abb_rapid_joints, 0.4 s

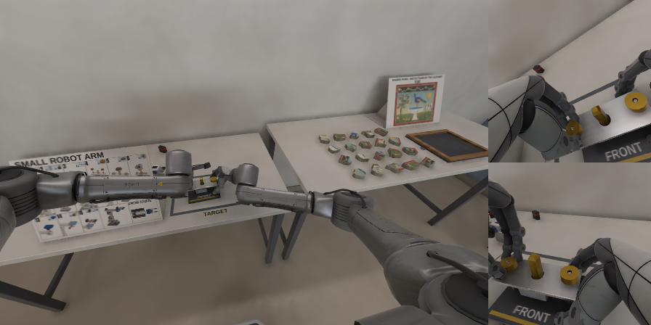R joints 44 32 -64 94 20 -43 92, 687 12 31, 3 58 -81, 100 0 4, 63, tips 12 13 134, 25 92 136, 7 92 135, -11 43 70. L joints 72 43 -91 105 37 -76 104, 682 110 74, 0 1 -100, -97 -23 0, 17, tips 16 -33 134, 26 -67 136, 7 -66 135, -11 -44 67. Torso joints 671. Base. Camera 136 -17 638, 74 -15 -66, -20 -98 0
T_ROB_R: MoveAbsJ [43.7,32.1,-63.6,94.2,20.4,-42.6,91.6], vmax, fine, tool0;
T_ROB_R: g_MoveTo 63.1;
T_ROB_R: Set_thumb [12.4,12.9,133.7];
T_ROB_R: Set_index [25.3,92.4,135.5];
T_ROB_R: Set_middle [7.4,92.1,135.1];
T_ROB_R: Set_ring [-10.7,43.3,70.2];
T_ROB_L: MoveAbsJ [71.9,42.7,-90.7,105.1,36.6,-75.7,104.5], vmax, fine, tool0;
T_ROB_L: g_MoveTo 17.4;
T_ROB_L: Set_thumb [15.6,-32.6,134.0];
T_ROB_L: Set_index [26.1,-66.9,135.6];
T_ROB_L: Set_middle [6.6,-65.6,134.9];
T_ROB_L: Set_ring [-10.6,-43.8,67.0];
Set_torso [671.0];
Set_base [0.0,0.0,0.0];

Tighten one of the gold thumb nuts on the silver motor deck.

T_ROB_R: MoveAbsJ [43.1,31.8,-63.6,93.7,19.2,-42.3,91.7], vmax, fine, tool0;
T_ROB_R: g_MoveTo 67.1;
T_ROB_R: Set_thumb [11.6,10.2,134.5];
T_ROB_R: Set_index [25.2,92.1,135.5];
T_ROB_R: Set_middle [6.3,91.9,134.6];
T_ROB_R: Set_ring [-10.7,43.2,69.8];
T_ROB_L: MoveAbsJ [78.1,51.8,-100.6,102.9,47.2,-31.2,55.8], vmax, fine, tool0;
T_ROB_L: g_MoveTo 1.9;
T_ROB_L: Set_thumb [15.7,-45.1,130.7];
T_ROB_L: Set_index [24.3,-59.5,133.1];
T_ROB_L: Set_middle [6.4,-59.6,132.3];
T_ROB_L: Set_ring [-10.6,-44.3,63.0];
Set_torso [668.5];
Set_base [0.0,-0.1,0.0];
